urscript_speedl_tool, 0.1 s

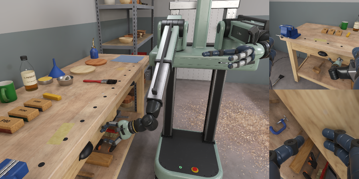R -157 558 736, -88 42 21, -23 -78 58, 30, tips 0 -25 146, 12 21 146, -12 24 147. L 275 145 594, -98 10 -17, -16 5 99, 126, tips 0 75 145, 12 -74 147, -12 -74 147. Camera 1292, -1 39 92, 100 2 0

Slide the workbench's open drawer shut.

speedl(in_tool([0.000, 0.000, 0.000, 0.00, 0.00, 0.00]), a=5) # right
rq_move(174) # right
set_thumb([0.000, 0.000, 0.000]) # right
set_index([0.000, 0.000, 0.000]) # right
set_middle([0.000, 0.000, 0.000]) # right
speedl(in_tool([0.000, 0.000, 0.000, 0.00, 0.00, 0.00]), a=5) # left
rq_move(0) # left
set_thumb([0.000, 0.000, 0.000]) # left
set_index([0.000, 0.000, 0.000]) # left
set_middle([0.000, 0.000, 0.000]) # left
